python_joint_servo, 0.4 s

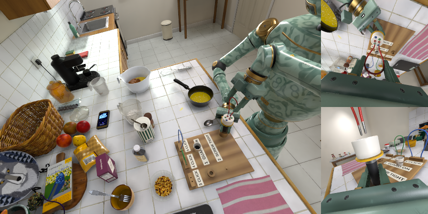R joints 51 20 -82 103 -36 -28 -83, 467 127 76, 57 82 0, 82 -57 0, 23. L joints 126 33 -98 119 121 -102 120, 460 112 247, 44 3 -90, -6 100 0, 50. Torso joints 343. Base. Camera 761 453 736, -3 -66 -75, -96 22 -16
right.servo_j([0.882, 0.357, -1.435, 1.796, -0.635, -0.489, -1.456])
right.gripper.move(0.023)
left.servo_j([2.194, 0.579, -1.713, 2.070, 2.109, -1.785, 2.098])
left.gripper.move(0.050)
torso.move(0.343)
base.move(0.000, 0.000, 0.000)

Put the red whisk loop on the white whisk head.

right.gripper.move(0.000)
left.servo_j([2.185, 0.582, -1.717, 2.087, 2.086, -1.775, 2.111])
left.gripper.move(0.040)
